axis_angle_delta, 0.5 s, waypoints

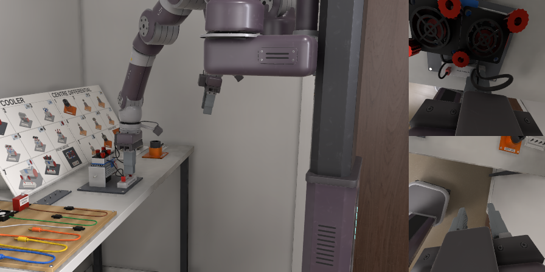R 322 -307 984, 24 -12 -96, 49 -84 22, 43. L 479 -56 804, 4 1 -100, 21 -98 0, 6. Base. Camera -232 1018 1159, 38 -90 -19, -92 -39 1

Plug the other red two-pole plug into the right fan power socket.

right position: -0.1 0.0 0.0
left position: 0.1 0.0 -0.8; rotation: 0.56 0.81 -0.13 0.3; gripper: 0.0
base: 0.0 0.0 0.0
